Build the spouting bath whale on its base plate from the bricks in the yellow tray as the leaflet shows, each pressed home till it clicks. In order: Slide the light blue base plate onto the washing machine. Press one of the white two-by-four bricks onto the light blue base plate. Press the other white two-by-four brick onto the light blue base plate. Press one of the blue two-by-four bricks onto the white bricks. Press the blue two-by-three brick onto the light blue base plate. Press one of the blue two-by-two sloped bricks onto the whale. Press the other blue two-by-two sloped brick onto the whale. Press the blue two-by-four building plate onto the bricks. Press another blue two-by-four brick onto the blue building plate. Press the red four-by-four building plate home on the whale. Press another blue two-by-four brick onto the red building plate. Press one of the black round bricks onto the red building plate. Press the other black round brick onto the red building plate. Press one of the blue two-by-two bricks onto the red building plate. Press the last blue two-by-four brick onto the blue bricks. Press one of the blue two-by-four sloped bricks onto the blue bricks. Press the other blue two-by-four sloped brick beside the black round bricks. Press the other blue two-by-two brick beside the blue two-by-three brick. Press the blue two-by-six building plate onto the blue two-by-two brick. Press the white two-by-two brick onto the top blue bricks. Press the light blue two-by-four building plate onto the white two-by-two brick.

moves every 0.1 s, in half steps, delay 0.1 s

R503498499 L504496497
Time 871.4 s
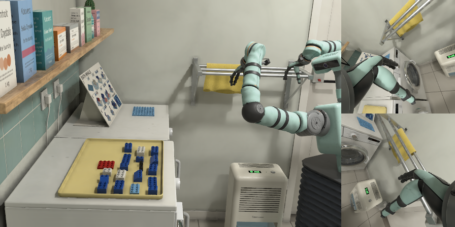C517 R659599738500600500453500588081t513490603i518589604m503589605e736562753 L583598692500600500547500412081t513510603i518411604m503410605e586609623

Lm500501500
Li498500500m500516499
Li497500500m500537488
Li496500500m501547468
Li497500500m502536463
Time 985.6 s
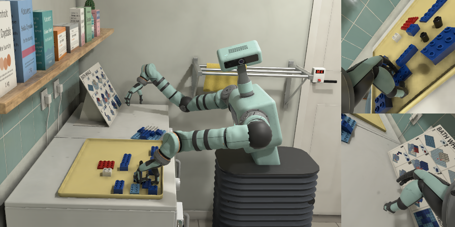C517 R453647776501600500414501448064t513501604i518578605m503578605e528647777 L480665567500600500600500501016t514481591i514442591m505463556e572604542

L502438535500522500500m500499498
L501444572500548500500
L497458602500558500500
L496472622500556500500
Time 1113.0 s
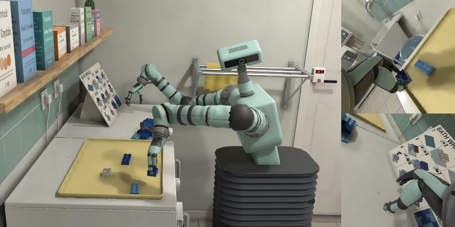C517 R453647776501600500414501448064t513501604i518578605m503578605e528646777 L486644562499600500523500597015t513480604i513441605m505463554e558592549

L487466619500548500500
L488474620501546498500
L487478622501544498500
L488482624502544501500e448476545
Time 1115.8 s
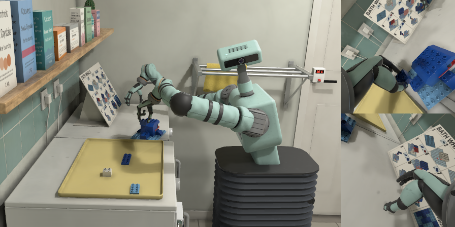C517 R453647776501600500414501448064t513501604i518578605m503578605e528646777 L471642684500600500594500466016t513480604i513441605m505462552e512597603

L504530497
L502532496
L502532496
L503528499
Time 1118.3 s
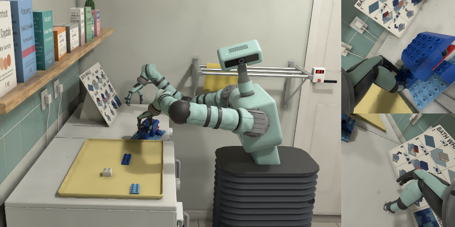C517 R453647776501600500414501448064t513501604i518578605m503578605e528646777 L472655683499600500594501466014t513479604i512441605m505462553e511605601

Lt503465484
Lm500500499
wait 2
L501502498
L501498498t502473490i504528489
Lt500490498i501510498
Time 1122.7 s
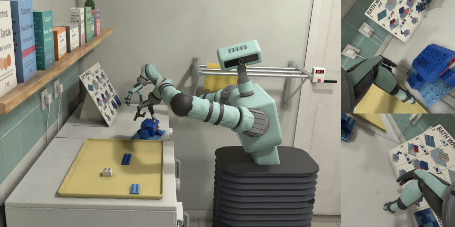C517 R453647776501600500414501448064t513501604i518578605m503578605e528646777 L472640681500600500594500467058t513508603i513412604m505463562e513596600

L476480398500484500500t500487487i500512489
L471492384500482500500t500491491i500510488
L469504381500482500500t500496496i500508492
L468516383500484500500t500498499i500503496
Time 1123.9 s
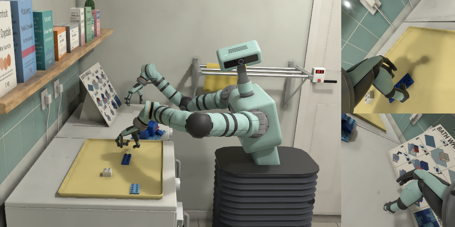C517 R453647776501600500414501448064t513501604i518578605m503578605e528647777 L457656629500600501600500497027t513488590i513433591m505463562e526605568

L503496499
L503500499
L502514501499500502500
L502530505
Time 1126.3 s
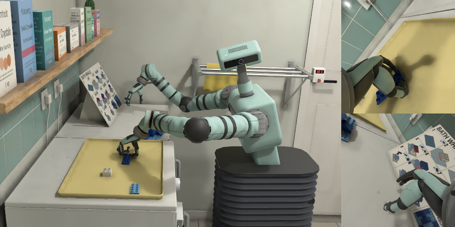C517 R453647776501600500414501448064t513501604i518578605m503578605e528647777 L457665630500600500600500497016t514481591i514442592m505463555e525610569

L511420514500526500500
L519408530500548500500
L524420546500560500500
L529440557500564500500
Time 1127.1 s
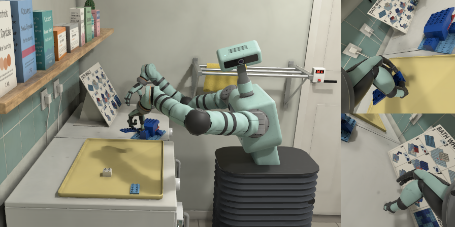C517 R453647776501600500414501448064t513501604i518578605m503578605e528647777 L465640647499600499575500434016t514481591i514442592m505463553e525604571

L536488570501566498500
L536494570501564498500
L536498570502564501500
L535502567502564501500
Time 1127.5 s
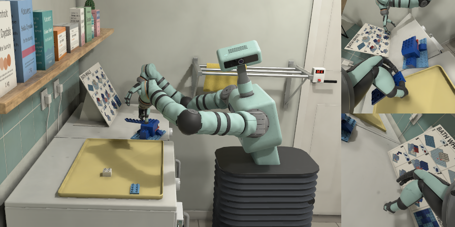C517 R453647776501600500414501448064t513501604i518578605m503578605e528647777 L473637663500600499534499406016t514481591i514442592m505463553e518607580

L532510561500564500500
L529518553500562500500
L522526536500552500500
L512532520500538500500
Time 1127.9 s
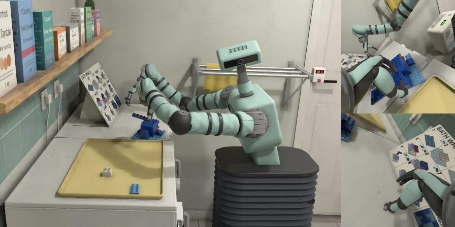C517 R453647776501600500414501448064t513501604i518578605m503578605e528647777 L480640677499600500485500401016t514481591i514442592m505463553e511613594

L508520506500520500500t500495498i501507498m500499499
L504504500t501495499i501506499m500499500
Lt501496499m500499500
L504496497500500500500t500500501i499495502m500501510
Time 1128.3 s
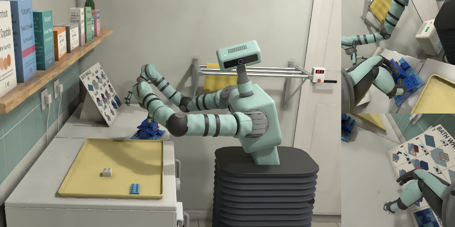C517 R453647776501600500414501448064t513501604i518578605m503578605e528647777 L481645680500600500468499405007t514475589i515450589m505462553e510617599

Lt500501501i499496502m500501509
Lt500498500i500499500m500501505
Lt501494498i501505497m500500498
Lm500500497
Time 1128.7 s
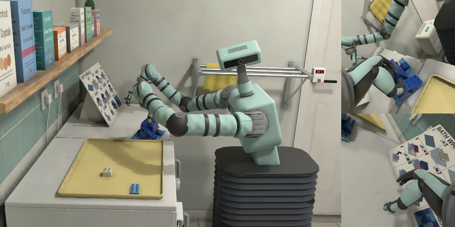C517 R453647776501600500414501448064t513501604i518578605m503578605e528647777 L481645680500600499468499405006t514474590i515448591m505464561e510617599

L504500497502500505500t500506502i499493502m500500502
L511510497507498517500t499513503i498486503m500499503
L516516495511496528500t498516503i497483503
L518520491511498530500t498512501i498489500m500500502
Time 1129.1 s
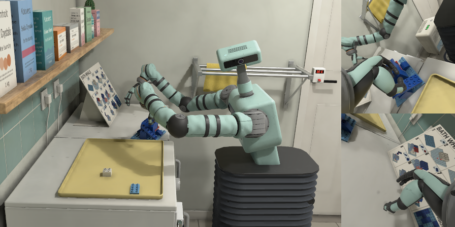C517 R453647776501600500414501448064t513501604i518578605m503578605e528647777 L482646680494600502468500405009t515475590i515445591m505464561e510618597

L517520493511498530500t499507500
L516520495512496533500
L518520496512496533500i500499500
L519520494510498532500
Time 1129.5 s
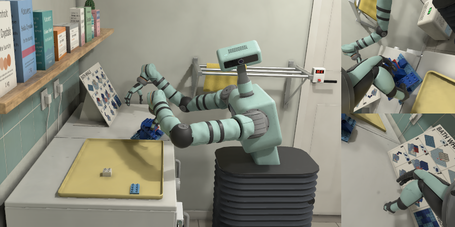C517 R453647776501600500414501448064t513501604i518578605m503578605e528647777 L484651679469595510471500404026t513487591i513434591m505464562e514625587

L517522493511498530500
L517522493513498531500
L516518495511498528500
L510508498505498516500
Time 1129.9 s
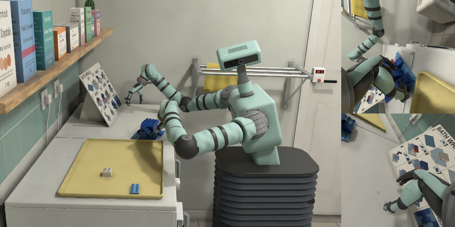C517 R453647776501600500414501448064t513501604i518578605m503578605e528647777 L487656678447583517473502404026t513487591i513434591m505464563e518633580

L503500499502500505500
hold
hold
L496508500499500502500
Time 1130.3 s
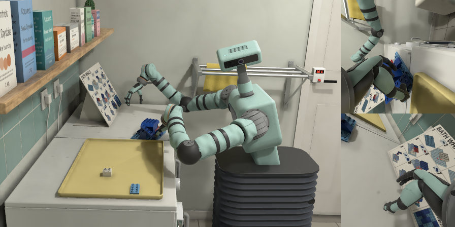C517 R453647776501600500414501448064t513501604i518578605m503578605e528647777 L488657678441579519473503404026t513487591i513434591m505464563e520636578

L489516503
L487518504501498503500
L487516503
L493510501
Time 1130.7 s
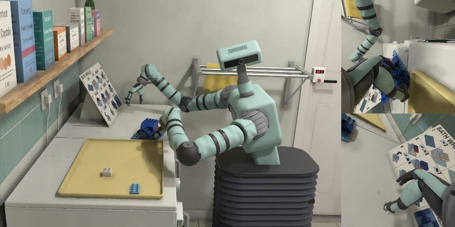C517 R453647776501600500414501448064t513501604i518578605m503578605e528647777 L485660679440578518473502404026t513487591i513434591m505464563e520639580

L497502501
hold
hold
Lt501497500i500503500
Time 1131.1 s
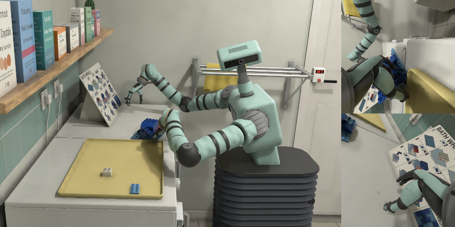C517 R453647776501600500414501448064t513501604i518578605m503578605e528647777 L484662679440578518474502404026t512487590i513434591m505464563e520640580

Lt502492500i501508500
Lt502490500
L503498499t500498499i500502499m500500499
Lt500497499i500502499m500500497
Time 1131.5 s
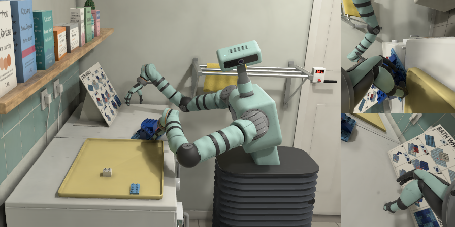C517 R453647776501600500414501448064t513501604i518578605m503578605e528647777 L484662679440578518474502404016t514481591i514440591m505464562e520640580

L503498499i500503499
Lt501496499i501504499m500500497
Li501504499m500500497
Lt501496499i501505499
Lt501495499m500500497
Lt501494499i501506499
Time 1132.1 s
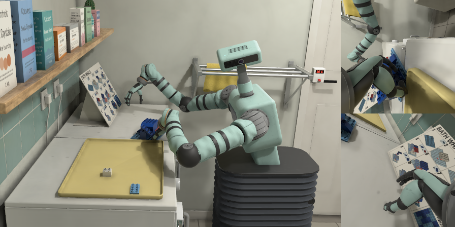C517 R453647776501600500414501448064t513501604i518578605m503578605e528647777 L484662680440578518474502404016t514481590i514441591m505464557e520640580

Lt501493498i501507498m500500497
Lt501492498
L501494498i501508498
L503488499m500499499
L503480499
L501476498499502497500
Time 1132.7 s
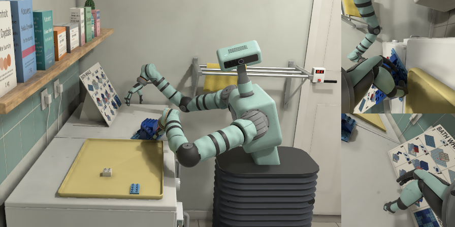C517 R453647776501600500414501448064t513501604i518578605m503578605e528647777 L484661680440578518474502404016t514480591i514441592m505463554e519639580

L498478499494502486500
L496480500491502473500
L494480499490502468500
L494480499488502467500
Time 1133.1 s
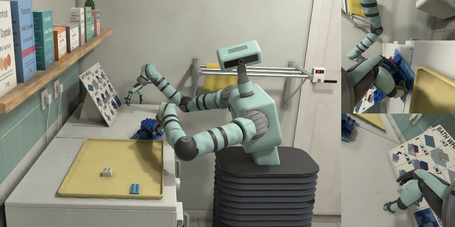C517 R453647776501600500414501448064t513501604i518578605m503578605e528647777 L484657680449585516473501404016t514480591i514441592m505463554e517633582

L496480500488502467500
L496482500490502468500
L494482499490504468500
L493482501490504466500
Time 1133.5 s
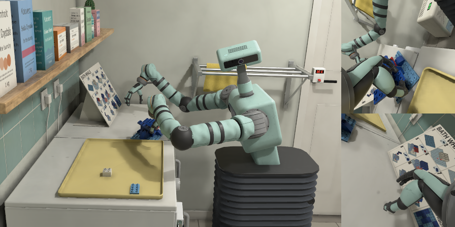C517 R453647776501600500414501448064t513501604i518578605m503578605e528647777 L483654679472596508471500404016t514480591i514441592m505463554e513625588

L493482501489502465500
L496484500489502470500
L498488499493500483500
hold
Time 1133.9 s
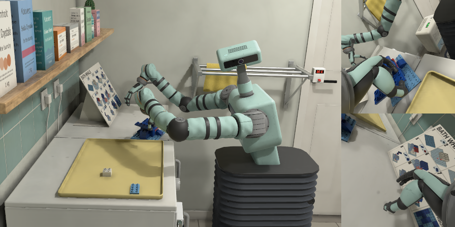C517 R453647776501600500414501448064t513501604i518578605m503578605e528647777 L481651680498600501469500405016t514480591i514441592m505463554e510620597

L502498496500500500500
L504498497
L503498499501500498500
L498498499496502487500
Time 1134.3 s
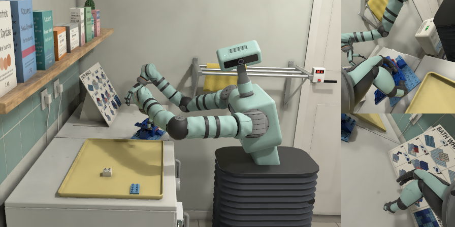C517 R453647776501600500414501448064t513501604i518578605m503578605e528647777 L481651680500600500469500405016t514480591i514441592m505463554e510619598

L495498497493504478500
L496504498495502484500
L501510498
L504506497
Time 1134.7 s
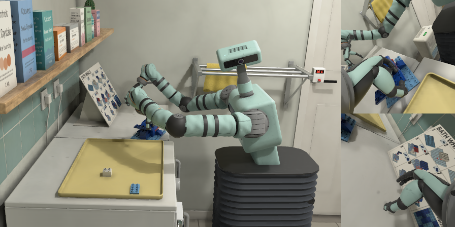C517 R453647776501600500414501448064t513501604i518578605m503578605e528647777 L481652680512599496467500406016t514480591i514441592m505463554e509619603

L504502497
L503502499
L503502499
L500500500
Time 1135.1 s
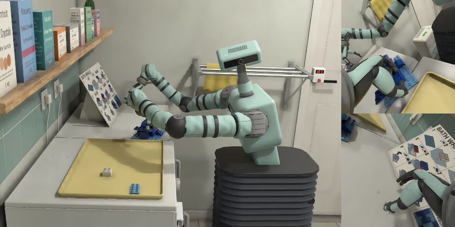C517 R453647776501600500414501448064t513501604i518578605m503578605e528647777 L481653680512599496467500406016t514480591i514441592m505463554e509620603

L498498499
L503498495
L508498493
L508498497
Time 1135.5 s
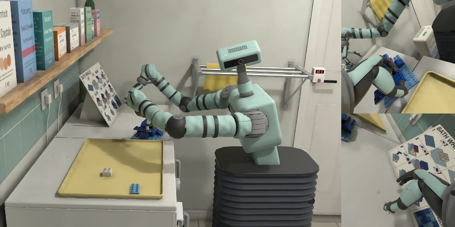C517 R453647776501600500414501448064t513501604i518578605m503578605e528647777 L481654680512599496467500406016t514480591i514441592m505463554e509620603

L506498505
L502498505
L497498501
L499498497
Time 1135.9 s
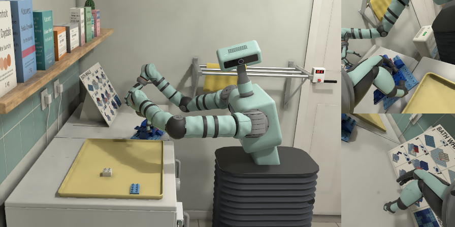C517 R453647776501600500414501448064t513501604i518578605m503578605e528647777 L481654680512599496467500405016t514480591i514441592m505463554e509621603

L503498495
L504498497
L505498503
hold
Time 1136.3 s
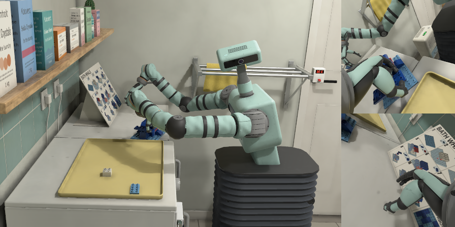C517 R453647776501600500414501448064t513501604i518578605m503578605e528647777 L481654680512599496467500406016t514480591i514441592m505463554e509621603

hold
L503498499
hold
hold
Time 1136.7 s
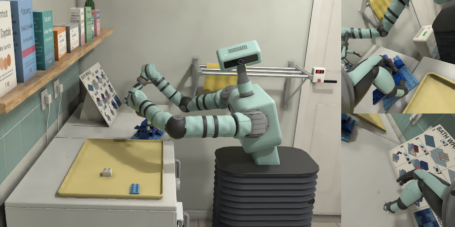C517 R453647776501600500414501448064t513501604i518578605m503578605e528647777 L481654681512599496467500405016t514480591i514441592m505463554e509621604

L502492496
L498488495501502498500
L500494496
L503500499
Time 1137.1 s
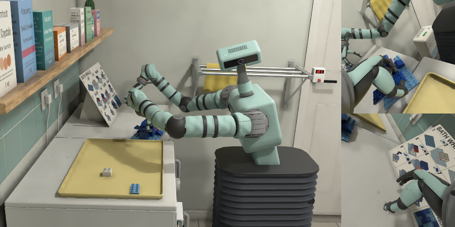C517 R453647776501600500414501448064t513501604i518578605m503578605e528647777 L481653680513599496467500406016t514480591i514441592m505463554e509620604

L500500500
L498498499
L503498495
L506498492
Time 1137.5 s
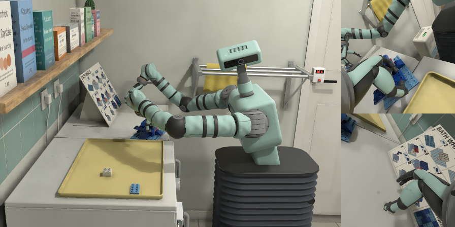C517 R453647776501600500414501448064t513501604i518578605m503578605e528647777 L480654681513599496466501406016t514480591i514441592m505463554e509621605

L507498499
L508498506
L502498505
L496498500
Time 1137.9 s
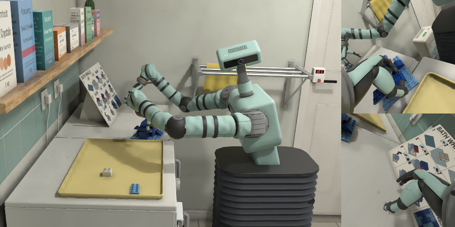C517 R453647776501600500414501448064t513501604i518578605m503578605e528647777 L481654681513599496467501406016t514480591i514441592m505463554e509621604

L498498495
L504498493
L505498498
L505498503
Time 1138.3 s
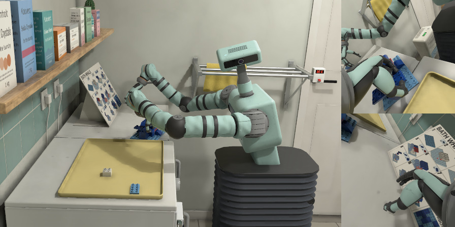C517 R453647776501600500414501448064t513501604i518578605m503578605e528647777 L481654681513599496466500406016t514480591i514441592m505463554e509621604

L504496505
hold
hold
L502498496
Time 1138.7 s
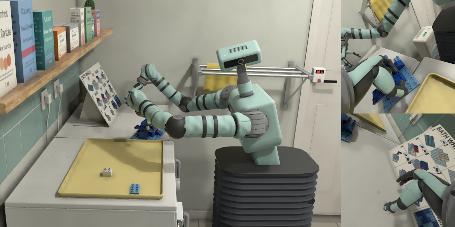C517 R453647776501600500414501448064t513501604i518578605m503578605e528647777 L481654682513599496466500406016t514480591i514441592m505463554e509621605

hold
hold
L503498495
L501498494
